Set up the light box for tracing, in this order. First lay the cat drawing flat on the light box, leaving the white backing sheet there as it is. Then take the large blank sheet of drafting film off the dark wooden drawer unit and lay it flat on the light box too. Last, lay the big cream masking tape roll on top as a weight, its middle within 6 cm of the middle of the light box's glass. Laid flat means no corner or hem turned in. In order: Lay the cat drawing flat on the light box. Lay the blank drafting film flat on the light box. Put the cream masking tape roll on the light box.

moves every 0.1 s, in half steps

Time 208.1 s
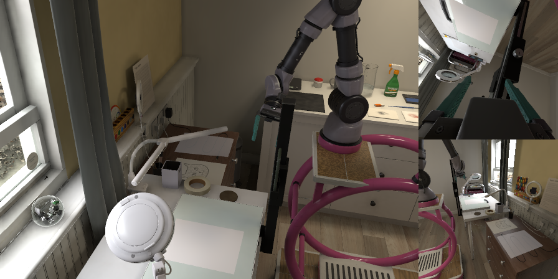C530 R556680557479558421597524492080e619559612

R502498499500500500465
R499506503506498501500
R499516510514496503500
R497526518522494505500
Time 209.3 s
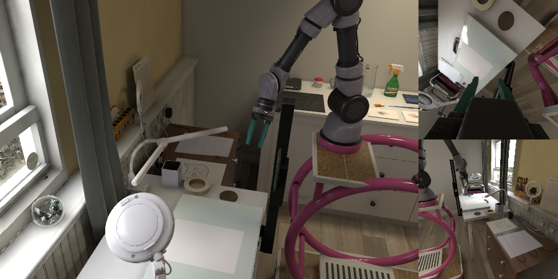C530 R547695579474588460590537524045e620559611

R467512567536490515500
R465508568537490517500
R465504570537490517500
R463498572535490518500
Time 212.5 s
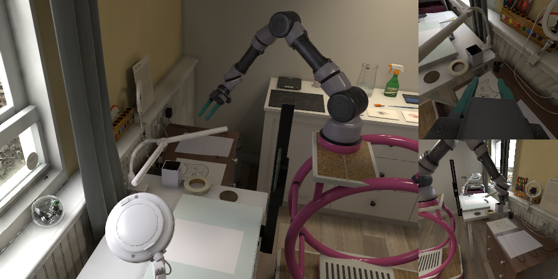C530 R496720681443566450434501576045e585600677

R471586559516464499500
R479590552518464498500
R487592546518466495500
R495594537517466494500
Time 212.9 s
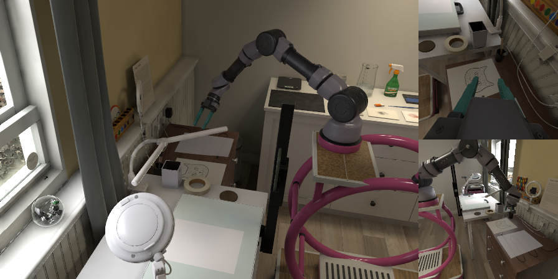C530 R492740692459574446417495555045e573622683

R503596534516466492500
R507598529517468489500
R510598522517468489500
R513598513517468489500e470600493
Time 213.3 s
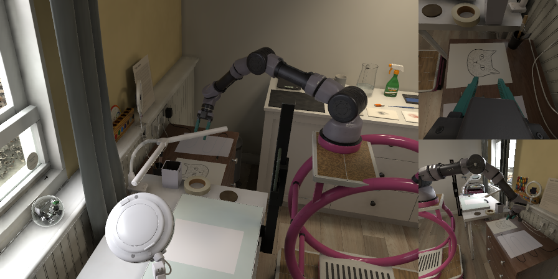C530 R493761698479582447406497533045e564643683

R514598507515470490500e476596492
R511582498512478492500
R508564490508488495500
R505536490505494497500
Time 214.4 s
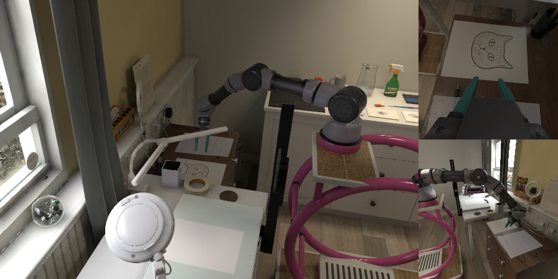C530 R495779697491587451402500519045e559662680

R502492496
hold
R502496499
hold
R502502496
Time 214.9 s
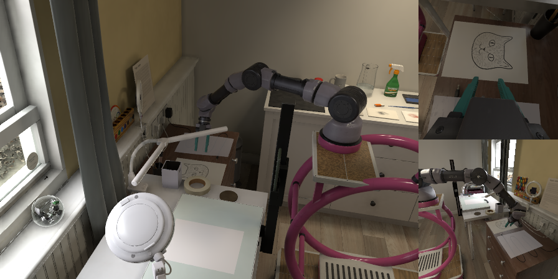C530 R495778697491587451402500519045e559661680

R501520487
R501538476
R502544473
R500540478
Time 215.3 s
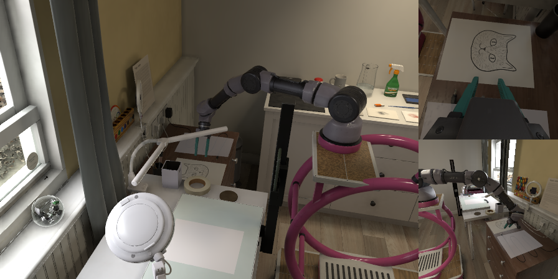C530 R495785693491587451402500519045e558666678

R500534486
R500528488
R500514493
hold
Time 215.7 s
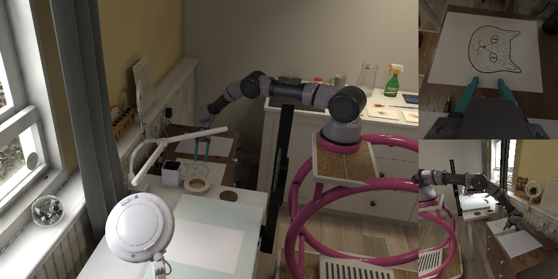C530 R495791691491586451402500519045e557671677

hold
R502500499500500500490
R502500499500500500490
R503500498500500500490
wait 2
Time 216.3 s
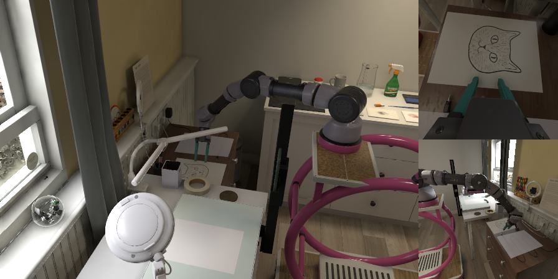C530 R495791691491586450402500519045e557671677

hold
hold
R502500499502500499494
R501500497502500499504
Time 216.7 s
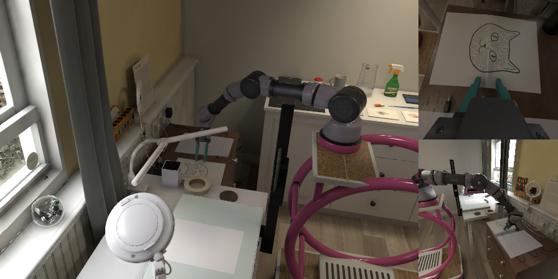C530 R495791691491587451402500518035e557671677

hold
hold
hold
R502500499500500500490
R503500498500500500490
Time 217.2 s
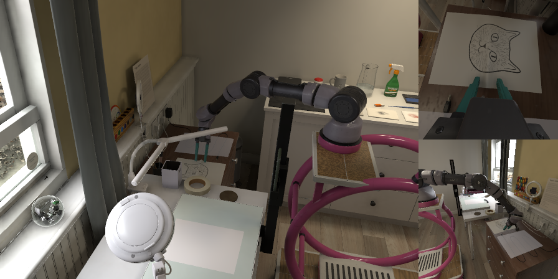C530 R495791691491586451402500518039e557671677

R503500498500500500490
hold
R502500499500500500505
hold
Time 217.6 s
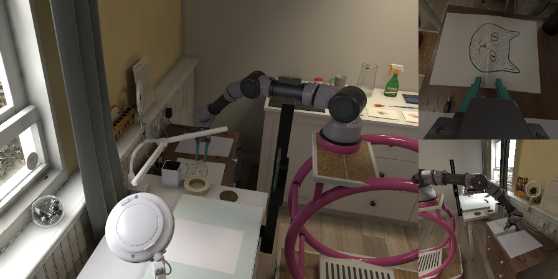C530 R495791691491586450402500518034e557671677

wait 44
R502500499502500499490
R502500499502500499490
R502500499500500500490
R503500498
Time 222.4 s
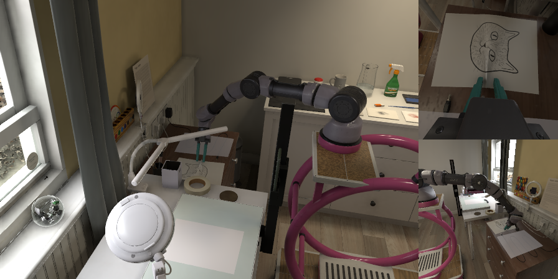C530 R495791691491586450402500518025e557671677

R503500498502500499504
hold
hold
R502500499500500500494
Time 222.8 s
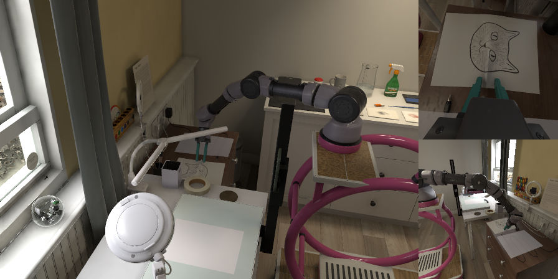C530 R495791691491587451402500518028e557671677

hold
hold
hold
hold
hold
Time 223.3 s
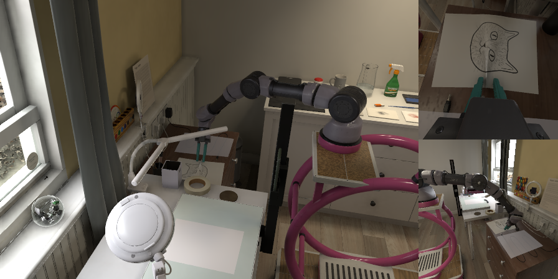C530 R495791691491586451402500518023e557671677

R503500498500500500496
R502500496500500500493
R503498498
R503496498502500499497
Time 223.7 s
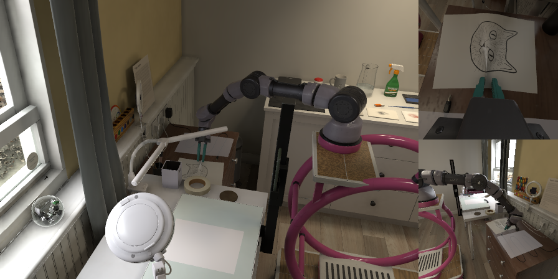C530 R495791691491586450402500518014e557671677

R502494499
R501494497
hold
R502496499501500502493
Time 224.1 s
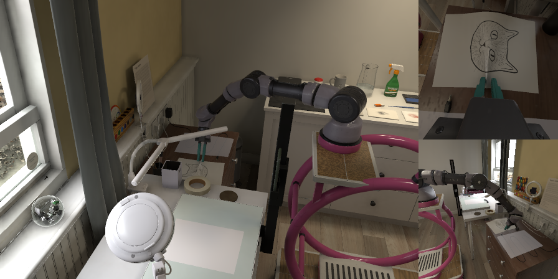C530 R495791691491587451402500518003e557670677

R502496499501500502493
R502496499500500500506
hold
hold
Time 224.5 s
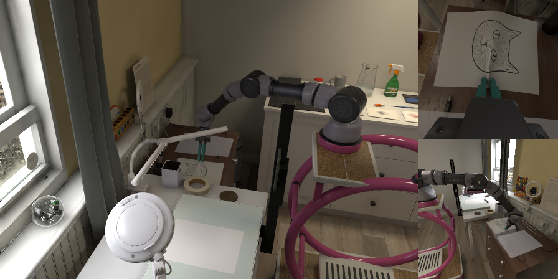C530 R495791691491587451402500518008e557670677

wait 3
R501496497
hold
R501490497
R502470499
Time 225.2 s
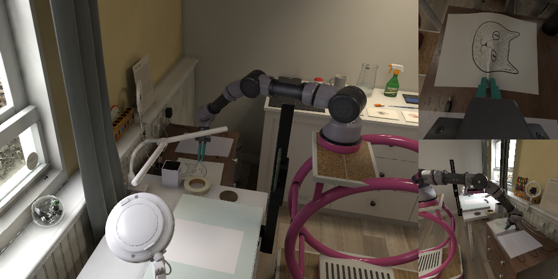C530 R495790691491587451402500518008e557670677

R501448497e503450505
R500434493
R499428484
R497420473500500500500
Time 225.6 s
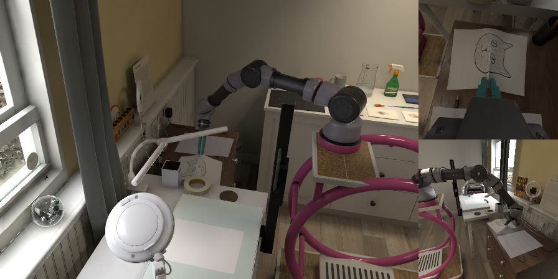C530 R495776689491587451402500519008e557657677

R496416467
R495428470
R496446476
R501470487
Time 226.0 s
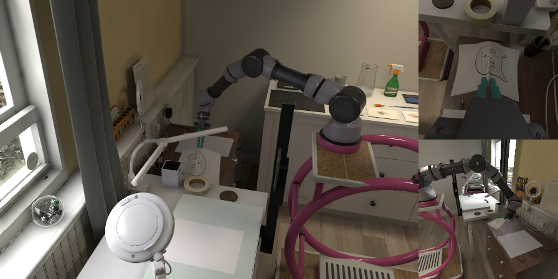C530 R494763684491587451402500519008e557643672

hold
hold
hold
R499494498500502500500
R493474497498508501500
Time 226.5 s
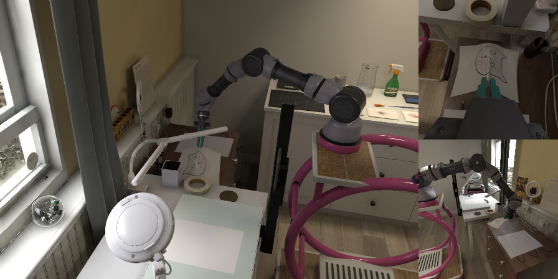C530 R494763684491587451402500519008e557641672

R488448496498516501500
R481422496498526501500e517438496
R474406493496532500500e522426493
R472394494497534502500e525420487
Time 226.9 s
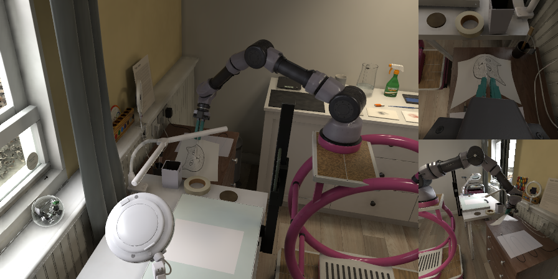C530 R490749683482586452406500535008e560630671

R472390494497536502500
R472388494497536502500
R473388496497536502500
R472386494497534502500
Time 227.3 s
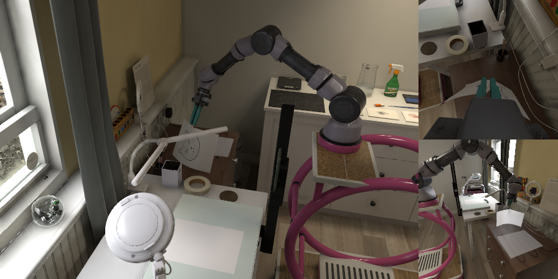C530 R483726683468584456419500559008e565612665

R474386493497532502500
R475386495497532502500
R476384496498532504500e536436467
R478386495498528504500
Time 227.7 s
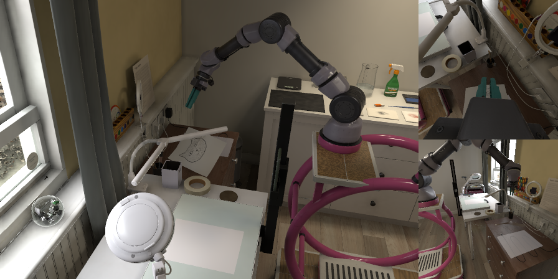C530 R478703682457582463435500576008e572598657

R482388497499526503500
R482388495498524501500
R484384494498522501500
R488386493498518501500
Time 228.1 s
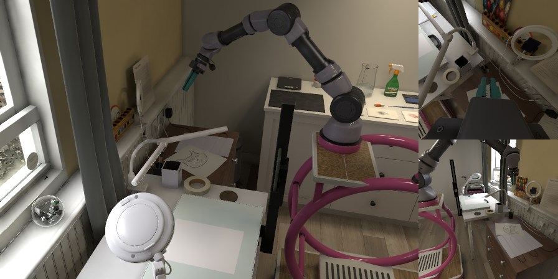C530 R474680682450581471450500586008e578587649

R493384493500512500500
R499386491
R505388485502500499500
R512396466502494499500e533470481
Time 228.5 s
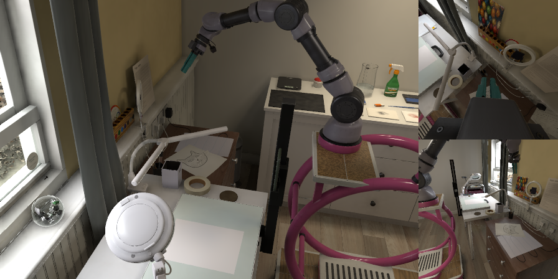C530 R473656680449582474455500589008e584581644

R517406441502492499500e537466476
R523422421500490500500
R524438404500490500500
R524454397500490500500
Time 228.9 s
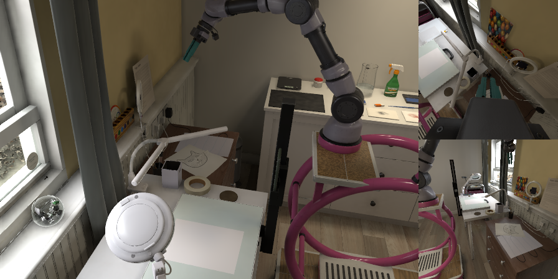C530 R477640665451582471449500586008e592573637

R525464391500492500500
R527476390500492500500
R527482387500492500500
R526488388500492500500
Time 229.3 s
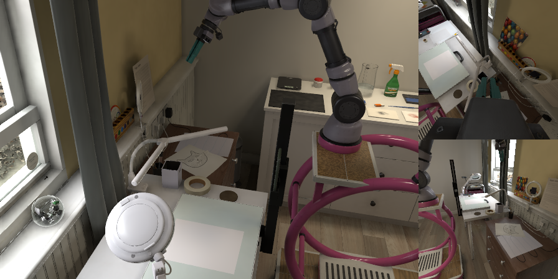C530 R482635642452582468444500583008e601567627

R526492388500492500500
R524496387498492501500
R523502388500490500500
R523508388499490498500
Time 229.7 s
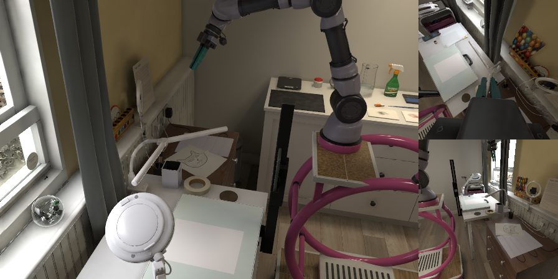C530 R486634619454582465439500579008e609563620

R521514389499490498500
R519520390500488500500
R518526388500488500500
R515530390500488500500
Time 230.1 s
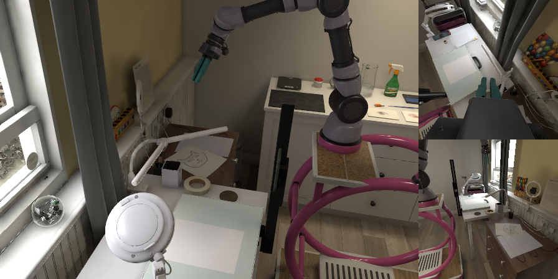C530 R490639596457582462433500574008e611562615

R515534390502486499500
R514538393502486499500
R513542394502486499500e479508482
R510544398500486500500
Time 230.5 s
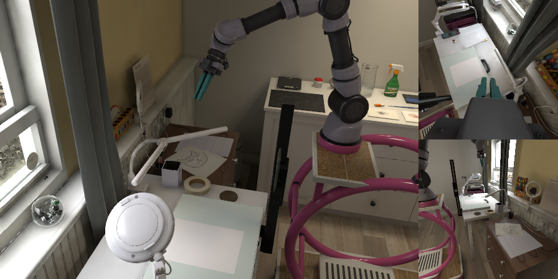C530 R492647573462583458426500567008e608563610

R510546401500484500500
R510550398502484499500
R509552399502484499500
R509552399502484499500
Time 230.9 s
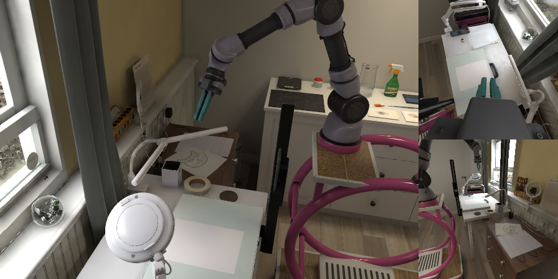C530 R494658552468583455419500558008e601567604

R506554403502484499500
R506556403502484499500
R505558404502484499500
R506560406502484499500e453538461
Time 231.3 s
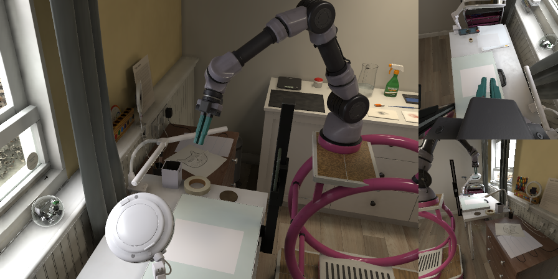C530 R495670532474584453412500548008e592573595

R505560409502484499500e452542462
R504562410502484499500
R504562407503482501500
R504564410503482501500
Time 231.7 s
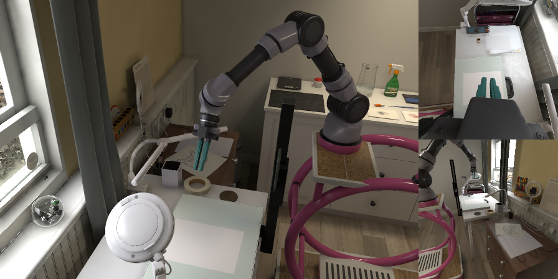C530 R495684513481586452407500537008e582583585

R505564411502484499500
R502560418502484499500
R502556425501486502500e466558458
R503544441501488502500
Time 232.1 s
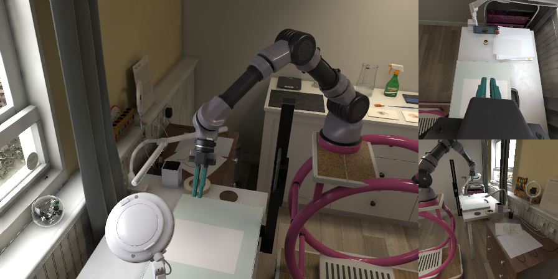C530 R495697495487587452403500526008e574596574

R503532457500492500500
R501514476
R500504493500498500500
R503496501
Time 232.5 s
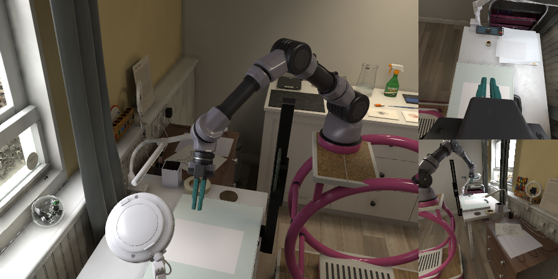C530 R495702489489587451402500522008e572601571

hold
hold
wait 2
R502498503
hold
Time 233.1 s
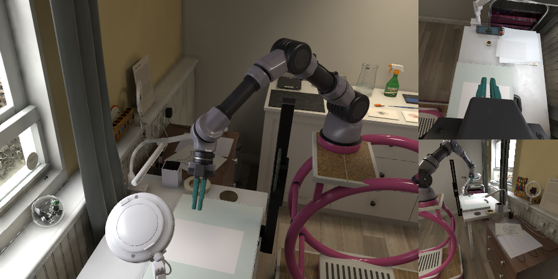C530 R495702489489587451402500522008e572601571

hold
R503496501
hold
R506500513498500501528
R513506535
R520512561497498502500
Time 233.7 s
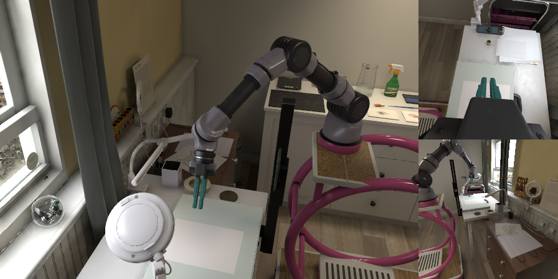C530 R496703493489586451402500522016e572599573

R527516578494498502500e492468569
R528522596e489470583
R532524601496498500500
R534526601494498502500
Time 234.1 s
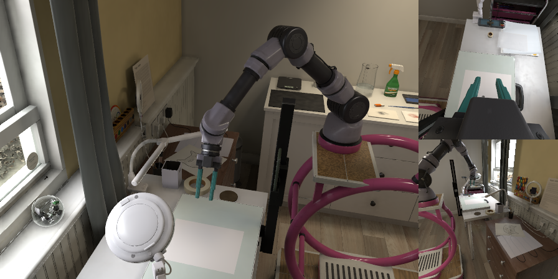C530 R502708511489584448402500521036e570593589

R534528604494500502500
R533528603496502500500
R533532603494504499500e488500603
R533534600496504500500e485506610
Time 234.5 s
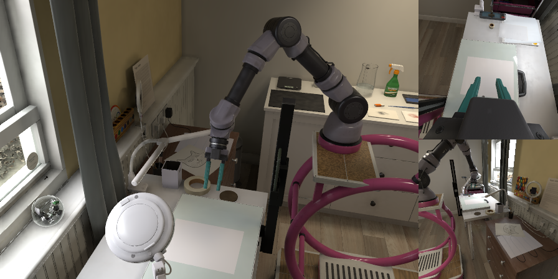C530 R509714532487582444402500522036e568590609

R533534603496504500500e489512612
R535534599497506499500e493518611
R533536600497508499500
R532540598498510501500
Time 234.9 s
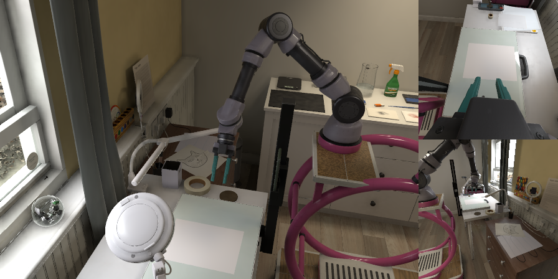C530 R515722554484581443404500527036e566594633

R532542598498510501500
R533544595497512499500
R533546595499514498500
R531548596500518500500
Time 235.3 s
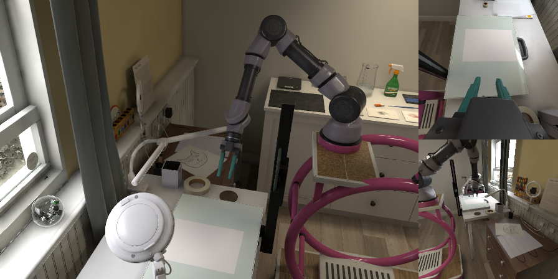C530 R522732574479580444406500535036e568604659

R532550594503520501500
R531554596502522499500e538574618
R529554593502524499500e548576612
R524552596502524499500e558578608
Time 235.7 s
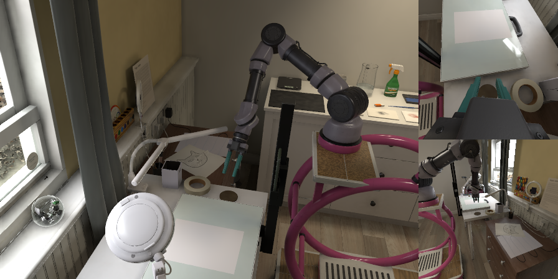C530 R528743595471581448413500550036e576620685

R522548597502524499500
R516544602503526498500e575568590
R510540603503528498500e576558577
R504536607502528499500e572542560
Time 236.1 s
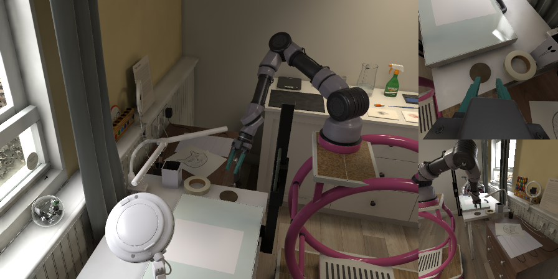C530 R531753616463582456424501565036e591634704

R497532609502528499500
R487524609503528498500
R478516610503528498500
R471510609502528499500
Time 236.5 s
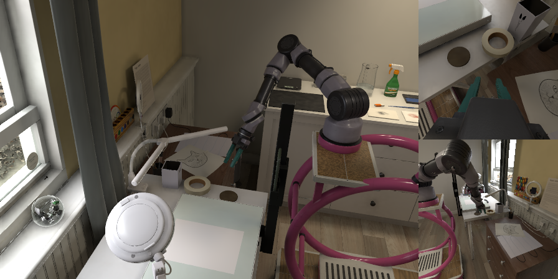C530 R528759640456583465439501579036e603637712

R462504608502526499500
R461500606503522501500e506472494
R461498606503516501500e492462484
R464500607502510499500
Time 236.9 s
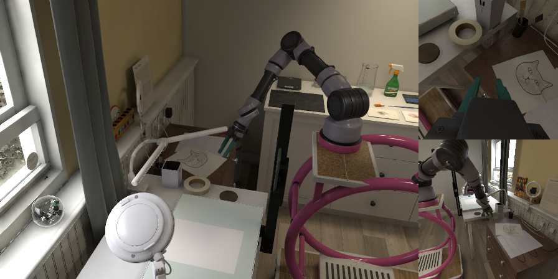C530 R521760663451583473452500588036e605632711

R467502604
R471502607500496500500
R474504607501490502500
R476504606501482502500e450500470
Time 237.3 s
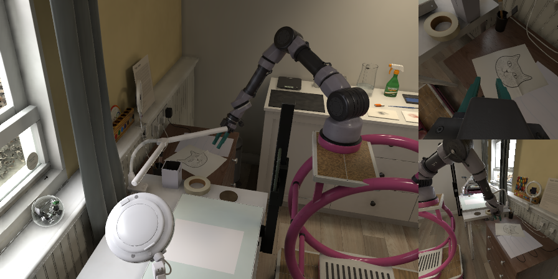C530 R514761686452583472450500587036e595625703

R483506603498474501500e461526487
R486512604498468501500e466548498
R487518601501464502500e472572508
R484528589501464502500e475594513
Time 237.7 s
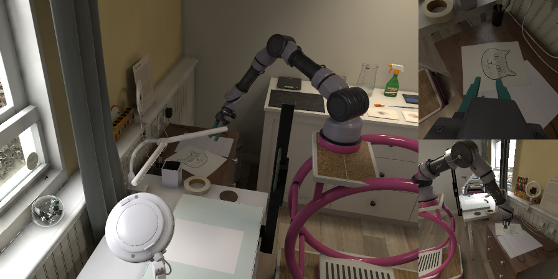C530 R511763705457582463435500576036e588634702

R479542575498466501500
R477550546498474501500
R478550514501486502500
R486534497
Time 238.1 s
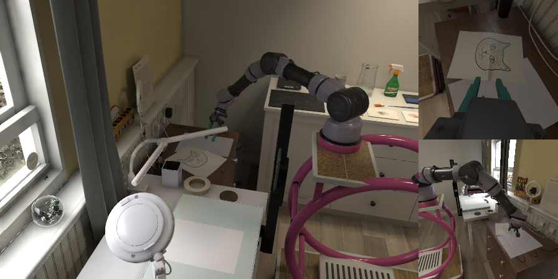C530 R506774719466582454420500560036e582655703

R494514494
hold
R499494498500500500500
hold
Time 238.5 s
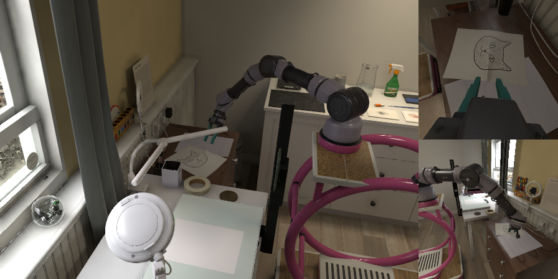C530 R505776718466582454420500560036e582657703

R501496497
R497506492
R493518485
R489530479
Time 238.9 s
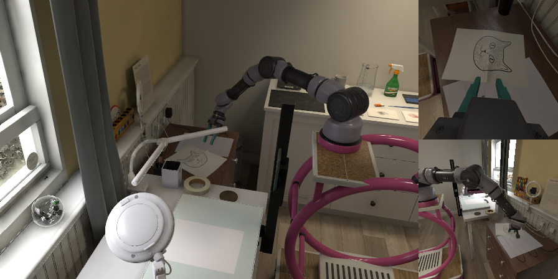C530 R504778717466582454420500559036e580659702

R488534477
R489534479
R492528484e496528498
R495524489
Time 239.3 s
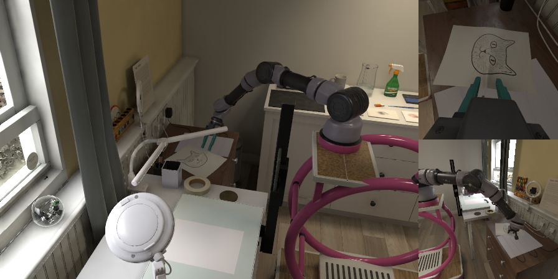C530 R501786713466582454420500559036e578665700

R496522493
R498516494
R502506496
R502498499
